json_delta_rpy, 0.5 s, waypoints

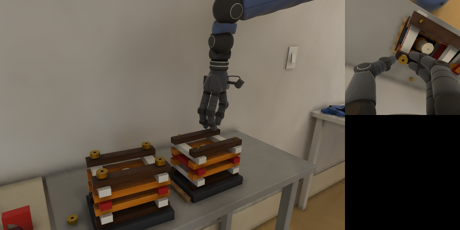R 670 -307 182, 0 0 -100, -6 100 0, 33, tips 0 -28 176, 15 27 178, -15 27 178. Base. Camera 261 379 456, 63 -72 -31, -75 -66 2

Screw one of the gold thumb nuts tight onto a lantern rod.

{"arm": {"position": {"x": 1.7, "y": 1.6, "z": 0.0}, "rotation": {"roll": -0.3, "pitch": 0.1, "yaw": 52.9}, "grip": 0.22, "thumb": {"thumb_x": 0.0, "thumb_y": -0.1, "thumb_z": 0.0}, "index": {"index_x": 0.0, "index_y": -0.6, "index_z": 0.0}, "middle": {"middle_x": 0.0, "middle_y": -0.1, "middle_z": 0.1}}}
